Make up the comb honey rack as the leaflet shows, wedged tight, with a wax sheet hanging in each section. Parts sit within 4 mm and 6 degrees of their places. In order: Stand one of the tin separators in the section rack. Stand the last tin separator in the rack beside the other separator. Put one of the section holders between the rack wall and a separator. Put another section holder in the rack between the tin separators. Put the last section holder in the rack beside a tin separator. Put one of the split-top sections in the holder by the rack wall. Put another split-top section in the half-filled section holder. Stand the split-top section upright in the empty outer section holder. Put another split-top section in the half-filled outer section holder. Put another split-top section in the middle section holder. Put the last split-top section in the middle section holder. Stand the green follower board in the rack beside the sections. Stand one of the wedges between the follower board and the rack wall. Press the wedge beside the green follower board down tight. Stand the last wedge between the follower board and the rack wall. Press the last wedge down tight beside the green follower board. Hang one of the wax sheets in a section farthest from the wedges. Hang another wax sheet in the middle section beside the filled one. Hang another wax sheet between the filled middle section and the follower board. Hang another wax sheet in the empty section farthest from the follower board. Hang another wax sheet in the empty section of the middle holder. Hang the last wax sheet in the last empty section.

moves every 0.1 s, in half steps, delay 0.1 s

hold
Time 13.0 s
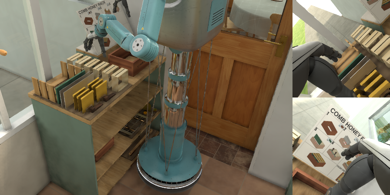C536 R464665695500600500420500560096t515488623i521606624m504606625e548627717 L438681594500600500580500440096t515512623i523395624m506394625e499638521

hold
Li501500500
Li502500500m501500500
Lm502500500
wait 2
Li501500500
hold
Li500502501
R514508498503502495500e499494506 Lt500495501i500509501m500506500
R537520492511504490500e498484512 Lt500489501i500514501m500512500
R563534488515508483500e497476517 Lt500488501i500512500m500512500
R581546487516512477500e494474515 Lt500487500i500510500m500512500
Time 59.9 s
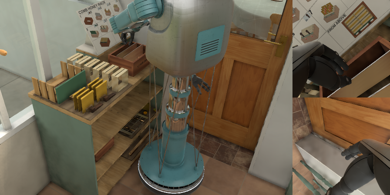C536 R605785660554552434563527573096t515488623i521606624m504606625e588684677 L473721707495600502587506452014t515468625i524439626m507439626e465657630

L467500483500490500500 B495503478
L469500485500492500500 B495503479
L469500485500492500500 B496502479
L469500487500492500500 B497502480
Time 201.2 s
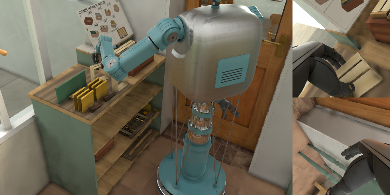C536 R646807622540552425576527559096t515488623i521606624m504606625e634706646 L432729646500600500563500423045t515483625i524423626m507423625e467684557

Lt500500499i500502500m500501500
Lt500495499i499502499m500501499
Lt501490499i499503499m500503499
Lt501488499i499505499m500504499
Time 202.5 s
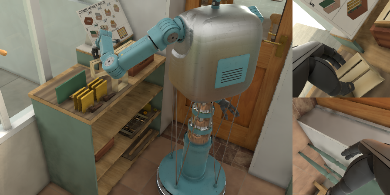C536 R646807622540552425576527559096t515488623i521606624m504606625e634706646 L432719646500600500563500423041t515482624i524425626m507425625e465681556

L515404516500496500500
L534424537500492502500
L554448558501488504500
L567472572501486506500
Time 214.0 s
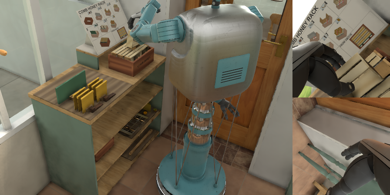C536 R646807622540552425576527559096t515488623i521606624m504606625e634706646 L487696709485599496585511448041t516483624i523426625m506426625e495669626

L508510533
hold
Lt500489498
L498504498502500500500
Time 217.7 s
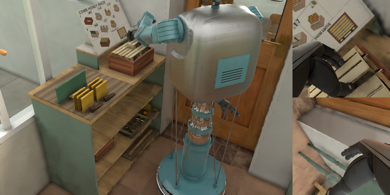C536 R646807622540552425576527559096t515488623i521606624m504606625e634706646 L485722715499600501585501448041t515482624i523426625m506426625e501672627

L500514500t500497500i500501500m500501500
Lt500501500i500499500m500499500
Lt500501500i500499500m500499500
Lt500502500i500498500m500498500
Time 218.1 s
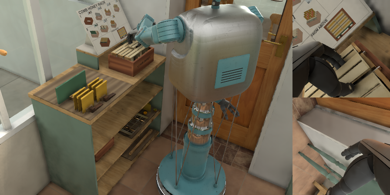C536 R646807622540552425576527559096t515488623i521606624m504606625e634706646 L485726715500600502585501448044t515484624i523425625m506425625e501673627

Lt500503500i500498500m500498500
Lt500505500i500496500m500496500
hold
Lt500504500
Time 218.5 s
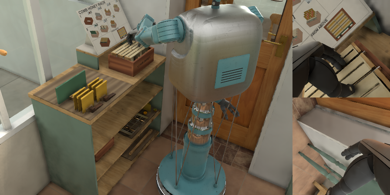C536 R646807622540552425576527559096t515488623i521606624m504606625e634706646 L485726715500600502585501448050t515487624i524421625m506422625e501674627

Lt501500500
Lt500499500
Lm500498500
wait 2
L500480500
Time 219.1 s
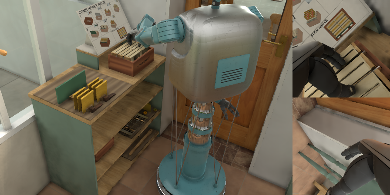C536 R646807622540552425576527559096t515488623i521606624m504606625e634706646 L485726715500600502585501448053t515488624i524420625m506420625e501674627

L500460500m500501500
L500452500m500499500
L500460500i500499500
L500476500m500499500
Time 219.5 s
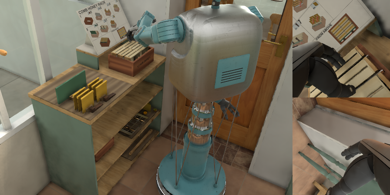C536 R646807622540552425576527559096t515488623i521606624m504606625e634706646 L485719715500600502585502448053t515488624i524420625m506420625e500672627

hold
hold
hold
L504500501 B500500501
L511500502500502500500 B502501503
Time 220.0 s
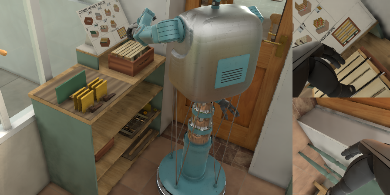C536 R646807622540552425576527559096t515488623i521606624m504606625e634706646 L485716715500600502585501448054t515488624i524419625m506419625e499672627

L519500505 B503502507
L528502510500504500500 B505503510
L538500510500506500500 B506504513
L547500513500508500500 B507505516
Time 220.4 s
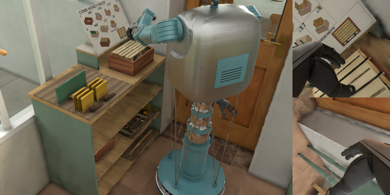C536 R644807625542552426574527561096t515488623i521606624m504606625e632706648 L485716715500600502585502448054t515488624i524419625m506419625e499671627

L551500512500508500500 B508505519
L555500513500508500500 B509505520
L559500515500508500500 B510506520
L561500516500508500500 B510506521
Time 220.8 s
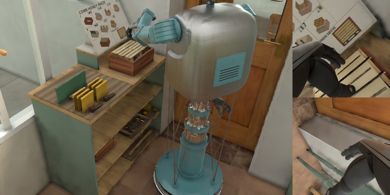C536 R637807631546552428571527565096t515488623i521606624m504606625e624706653 L484716714499600502585502448054t515488624i524419625m506419625e498671627

L559500515500508500500 B510506521
L557500513500508500500 B509505520
L553500514500508500500 B508505518
L549500512500506500500e520490511 B507505516
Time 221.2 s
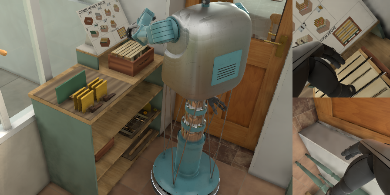C536 R630807637551552431566527570096t515488623i521606624m504606625e615706658 L484716714499600502586502448054t515488624i524419625m506419625e497671627

L540500510500506500500 B507504514
L530500507 B505503511
L521502505498504498500 B503502508
L514498502 B502501504
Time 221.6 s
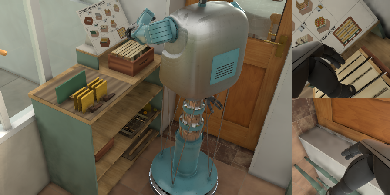C536 R624807640553552433564527572096t515488623i521606624m504606625e609706661 L484716714499600502586502449054t515488624i524419625m506419625e496670627

hold
hold
hold
hold
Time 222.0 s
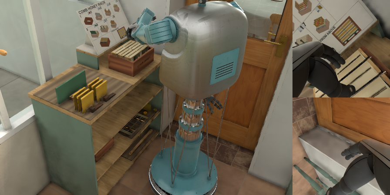C536 R624807640554552434563527573096t515488623i521606624m504606625e608706661 L484716714500600501585501448054t515488624i524419625m506419625e496669627

L482500479t500494500i500505500m500505500e466512481
L465500457t500489500i500511500m500511500e429520463
L446500434t500488500i500512500m500512500e410526444
L436500421500500500500t500489500i500512500m500512500e411530430
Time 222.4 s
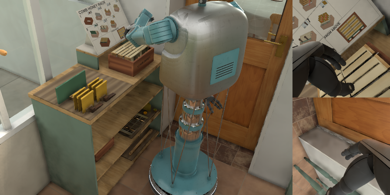C536 R624807640554552434563527573096t515488623i521606624m504606625e608706661 L479716708499600502586501448039t515481624i524427625m506426625e489672623

L433500414t500492500i500505500m500505500e418530422
L431502414t500498500i500504500m500504500e432532420
L431500414t500497500m500502500
L431500414498500502500t500498499m500502499
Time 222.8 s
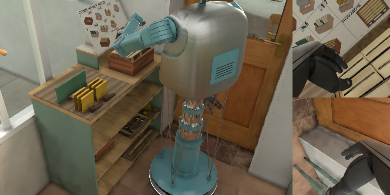C536 R624807640554552434563527573096t515488623i521606624m504606625e608706661 L465716690499600502585502448022t515472624i524435625m506435625e472678607

L431500414t500499500m500501500
L431500414t500499500i500501500m500501500
L431500416500498500500t501495499i500503499m500503499
L431500416t500499500i500501500m500501500
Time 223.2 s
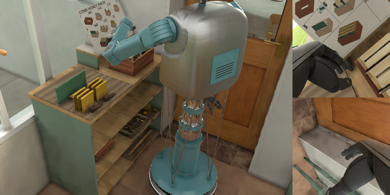C536 R624807640554552434563527573096t515488623i521606624m504606625e608706662 L450716671498600502585503448019t515471624i524437625m506436625e461681588

L431500414i500499500m500499500e463482409
L431500414e467474408
L431500416e473472409
L431500416500500502500e479470410
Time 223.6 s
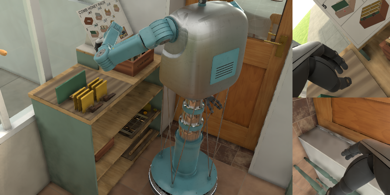C536 R624807640554552434563527573096t515488623i521606624m504606625e607706661 L436716653498600502586503449018t515470624i524436625m506436625e453678568

L431500416e483464412
L431500416e488458415
L431500416e491452420
L431500414
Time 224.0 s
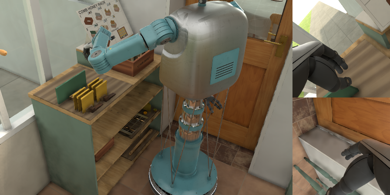C536 R624807640554552434563527573096t515488623i521606624m504606625e607706661 L421716635497600502586504449018t515470624i524436625m506436625e450670549

L431500414500498502500
L431500416
L434510418
L439522423
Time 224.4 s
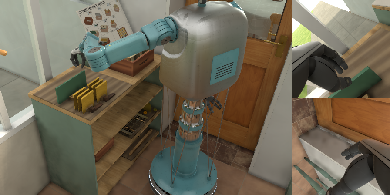C536 R624807640554552434563527573096t515488623i521606624m504606625e608706661 L406716616496600503586505449018t515470624i524436625m506436625e449659534

L451532439
L467532459
L485522480
hold
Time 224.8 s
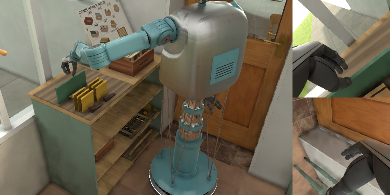C536 R624807640554552434563527573096t515488623i521606624m504606625e608706661 L397722605496600502586504449018t515470624i524436625m506436625e450653528

hold
L500500500
L500502500
L500516500500500502500
L502530500500502502500
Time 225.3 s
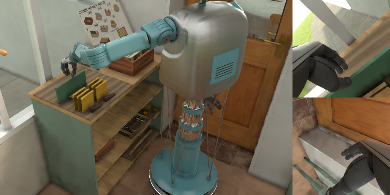C536 R624807640554552434563527573096t515488623i521606624m504606625e608706661 L397723605496600502586505449018t515470624i524436625m506436625e450653528

L502536500502502502500
L500532500
L500520500
hold
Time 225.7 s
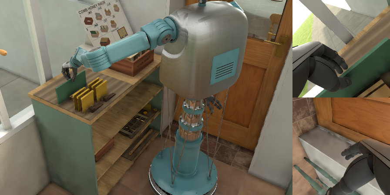C536 R624807640554552434563527573096t515488623i521606624m504606625e608706661 L397730605495600504586506449018t515470624i524436625m506436625e451656529

hold
L500500498t500498500i500502500m500502500
Lt500496500i500504500m500504500
L500500500i500504500m500504500
Lt500496500i500505500m500504500
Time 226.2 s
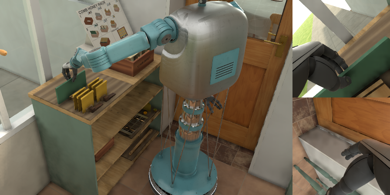C536 R624807640554552434563527573096t515488623i521606624m504606625e608706661 L397730605495600504586506449013t515467624i524439625m506439625e451657529

Lt500497500i500505500m500504500
Lt500497500i500505500m500504500
Lt500501500i500501500m500505500
Lt500497499i500502499m500501499
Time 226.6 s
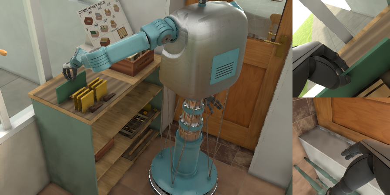C536 R624807640554552434563527573096t515488623i521606624m504606625e608706661 L397730605495600504586506449007t515465625i524443626m507443625e451657529

Lt501489496i499505498m500503498
Lt502481493i498508497m499506496
Lt502480493i498509497m499507497
Lt502482493m499508496
hold
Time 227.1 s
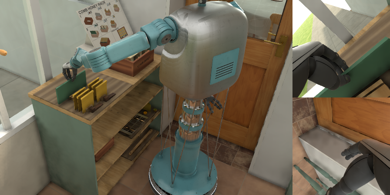C536 R624807640554552434563527573096t515488623i521606624m504606625e608706661 L397730605495600504586506449005t515463624i524444625m506443625e451657529

Lt502483494i498510496
L500496500
L500478500
L503456504
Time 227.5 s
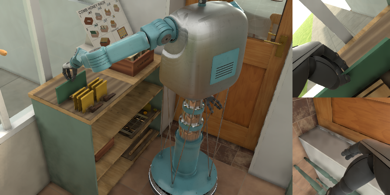C536 R624807640554552434563527573096t515488623i521606624m504606625e608706661 L397730605495600503586506449005t515464624i524444625m506443625e451657529

L522446521
L543446538498500500500
L564454554
L574462567
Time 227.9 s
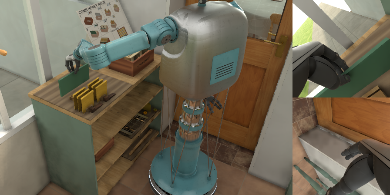C536 R624807640554552434563527573096t515488623i521606624m504606625e608706661 L403719610494600503586506449005t515464624i524444625m506444625e450653528

L578466570498500502500
L578466570e494542548
L578466570
L578468570
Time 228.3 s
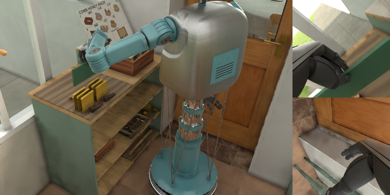C536 R624807640554552434563527573096t515488623i521606624m504606625e608706661 L420711625493600502586507449005t515464624i524444625m506444625e449661536

L580468570498502500500
L580468570
L579468572
L579468572498500500500
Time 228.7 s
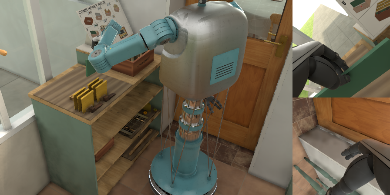C536 R624807640554552434563527573096t515488623i521606624m504606625e608706662 L437705640493600501585507448005t515464624i524444625m506444625e449671552

L580466570e515516605
L580466570e520508606
L578466570e526504607
L578468570498500500500e534500606
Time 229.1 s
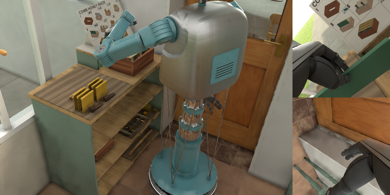C536 R624807640554552434563527573096t515488623i521606624m504606625e607706661 L454697655493600501585507448005t515464624i524444625m506444625e453675575

L578466570e539490603
L580466570e530462596
L580468570e519432592
L578468570498500502500e525424587
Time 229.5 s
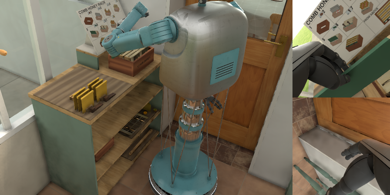C536 R624807640554552434563527573096t515488623i521606624m504606625e608706661 L471690670492600500585507448005t515464624i524444625m506444625e460672597

L578476570e542440582
L580490570e553448576
L576522565e551458561
L562548557500502500500e546470547
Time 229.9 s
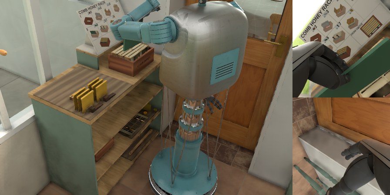C536 R624807640554552434563527573096t515488623i521606624m504606625e608706661 L488687685491600498585507448005t515464624i524444625m506444625e468658615

L543558538e537494530
L526552522e525512514
L511530508
L502510502
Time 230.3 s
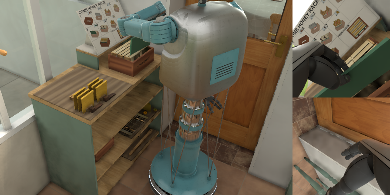C536 R624807640554552434563527573096t515488623i521606624m504606625e608706662 L496698693490600498585507448005t515464624i524444625m506444625e476656623

hold
hold
L502502500500498500500
L502506498500496500500
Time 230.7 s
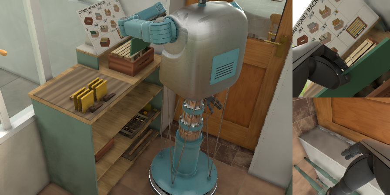C536 R624807640554552434563527573096t515488623i521606624m504606625e608706662 L496699693491600498585507448005t515464624i524444625m506444625e477657623

L502510498500496500500
L500514500
L500518500
L500520500
